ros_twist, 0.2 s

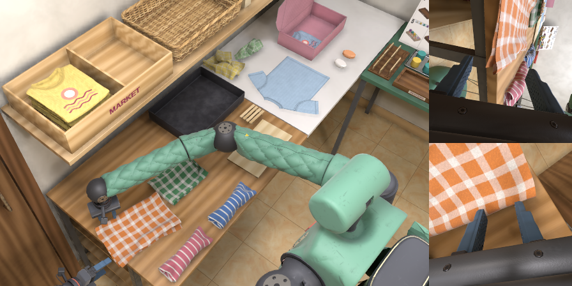R 811 335 875, 0 0 -100, 36 93 0, 40. L 680 464 832, 2 -93 -37, -16 -37 92, 74. Base. Camera -25 700 2474, 39 -46 -80, -73 -68 4

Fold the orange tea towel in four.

right_twist: {linear: {x: -0.001, y: 0.026, z: -0.003}, angular: {x: 0.00, y: -0.01, z: 0.23}}
right_gripper: {position: 0.040}
left_twist: {linear: {x: -0.016, y: -0.004, z: -0.028}, angular: {x: -0.23, y: 0.13, z: 0.17}}
left_gripper: {position: 0.074}
cmd_vel: {linear: {x: 0.000, y: 0.000}, angular: {z: 0.00}}
